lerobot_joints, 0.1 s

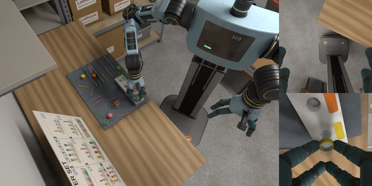R joints -26 59 3 131 -122 71 74, 353 -270 68, 23 25 -94, -74 67 0, 16, tips 19 -15 131, 19 18 131, -19 6 130, -19 -6 130. L joints 102 37 -76 101 -76 109 -22, 434 126 370, 0 0 -100, 0 -100 0, 112, tips 19 66 131, 19 -66 131, -19 -66 131, -19 66 131. Torso joints 783. Base. Camera 830 -38 965, -48 -22 -85, -48 88 4
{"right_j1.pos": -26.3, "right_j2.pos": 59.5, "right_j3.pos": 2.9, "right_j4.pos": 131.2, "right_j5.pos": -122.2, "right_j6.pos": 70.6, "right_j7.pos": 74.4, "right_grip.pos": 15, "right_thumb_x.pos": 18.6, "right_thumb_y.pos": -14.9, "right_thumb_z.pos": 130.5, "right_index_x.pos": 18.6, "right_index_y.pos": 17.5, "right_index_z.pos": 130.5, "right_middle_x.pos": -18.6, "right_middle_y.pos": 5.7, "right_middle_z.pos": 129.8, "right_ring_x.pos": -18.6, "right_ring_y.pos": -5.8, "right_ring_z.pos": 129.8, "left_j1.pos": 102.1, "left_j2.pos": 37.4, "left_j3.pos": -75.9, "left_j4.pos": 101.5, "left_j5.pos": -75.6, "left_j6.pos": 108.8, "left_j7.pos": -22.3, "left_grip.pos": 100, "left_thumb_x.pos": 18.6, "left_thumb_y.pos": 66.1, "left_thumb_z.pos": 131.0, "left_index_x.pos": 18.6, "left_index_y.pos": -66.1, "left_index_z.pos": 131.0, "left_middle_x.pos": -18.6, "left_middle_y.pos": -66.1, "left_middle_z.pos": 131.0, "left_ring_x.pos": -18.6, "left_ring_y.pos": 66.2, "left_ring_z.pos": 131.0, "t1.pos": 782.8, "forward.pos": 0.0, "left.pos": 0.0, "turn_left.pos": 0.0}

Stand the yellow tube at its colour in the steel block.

{"right_j1.pos": -26.3, "right_j2.pos": 59.4, "right_j3.pos": 2.8, "right_j4.pos": 131.2, "right_j5.pos": -122.3, "right_j6.pos": 70.5, "right_j7.pos": 74.4, "right_grip.pos": 2, "right_thumb_x.pos": 18.6, "right_thumb_y.pos": -13.9, "right_thumb_z.pos": 130.5, "right_index_x.pos": 18.6, "right_index_y.pos": 16.5, "right_index_z.pos": 130.5, "right_middle_x.pos": -18.6, "right_middle_y.pos": 4.7, "right_middle_z.pos": 129.8, "right_ring_x.pos": -18.6, "right_ring_y.pos": -4.8, "right_ring_z.pos": 129.9, "left_j1.pos": 102.1, "left_j2.pos": 37.4, "left_j3.pos": -75.9, "left_j4.pos": 101.5, "left_j5.pos": -75.6, "left_j6.pos": 108.8, "left_j7.pos": -22.3, "left_grip.pos": 100, "left_thumb_x.pos": 18.6, "left_thumb_y.pos": 66.1, "left_thumb_z.pos": 131.0, "left_index_x.pos": 18.6, "left_index_y.pos": -66.1, "left_index_z.pos": 131.0, "left_middle_x.pos": -18.6, "left_middle_y.pos": -66.1, "left_middle_z.pos": 131.0, "left_ring_x.pos": -18.6, "left_ring_y.pos": 66.2, "left_ring_z.pos": 131.0, "t1.pos": 782.9, "forward.pos": 0.0, "left.pos": 0.0, "turn_left.pos": 0.0}
